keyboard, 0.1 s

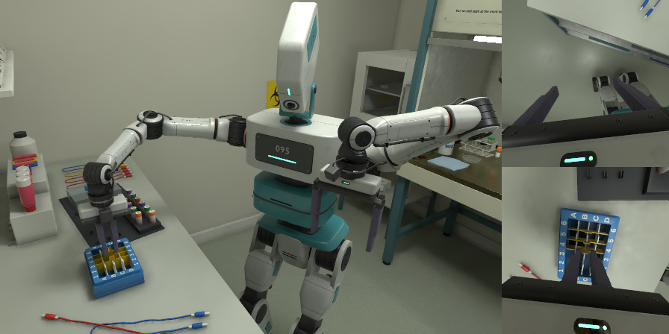R -422 692 914, 0 100 0, 86 0 51, 21. L 227 501 729, 0 100 0, -83 0 56, 128. Base. Camera 781, 1 41 91, 100 -2 0

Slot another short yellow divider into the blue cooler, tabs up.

R> a6 r6 w13 e2
